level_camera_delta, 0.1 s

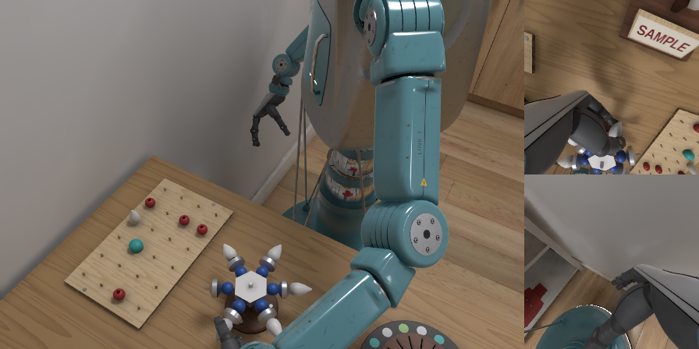R 29 1036 1094, 24 61 -75, -81 56 20, 96, tips 15 -12 123, 21 106 124, 4 106 125. L -60 761 343, -44 31 84, -32 -93 17, 13, tips 15 -27 124, 15 -67 125, 6 -42 71. Base. Camera 1598, 0 74 67, 100 0 0

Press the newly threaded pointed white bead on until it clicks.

L499500497500500500501t500500500i500499500m500499502 B500500500
